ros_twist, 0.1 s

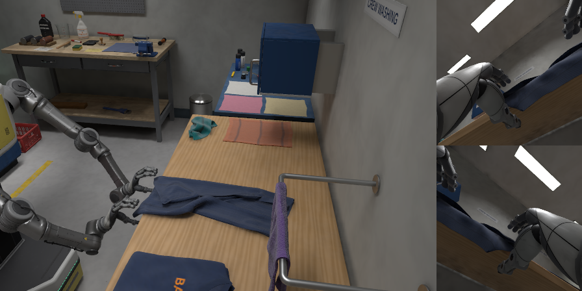R 768 -112 783, 100 -1 4, -4 1 100, 88, tips 10 -1 133, 25 103 136, 7 103 135, -11 104 132. L 784 95 786, 100 -2 4, 4 0 -100, 88, tips 10 1 134, 25 -103 135, 7 -103 135, -11 -104 131. Base. Camera 1242 -1137 1749, -11 85 -51, 99 13 1

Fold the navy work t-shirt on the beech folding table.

right_twist: {linear: {x: -0.003, y: 0.000, z: 0.003}, angular: {x: 0.00, y: -0.01, z: -0.03}}
right_gripper: {position: 0.089}
right_thumb: {thumb_x: 0.000, thumb_y: 0.000, thumb_z: 0.000}
right_index: {index_x: 0.000, index_y: 0.000, index_z: 0.000}
right_middle: {middle_x: 0.000, middle_y: 0.000, middle_z: 0.000}
right_ring: {ring_x: 0.000, ring_y: 0.000, ring_z: 0.000}
left_twist: {linear: {x: 0.004, y: -0.001, z: 0.001}, angular: {x: 0.00, y: 0.00, z: 0.00}}
left_gripper: {position: 0.088}
left_thumb: {thumb_x: 0.000, thumb_y: 0.000, thumb_z: 0.000}
left_index: {index_x: 0.000, index_y: 0.000, index_z: 0.000}
left_middle: {middle_x: 0.000, middle_y: 0.000, middle_z: 0.000}
left_ring: {ring_x: 0.000, ring_y: 0.000, ring_z: 0.000}
cmd_vel: {linear: {x: 0.000, y: 0.000}, angular: {z: 0.00}}
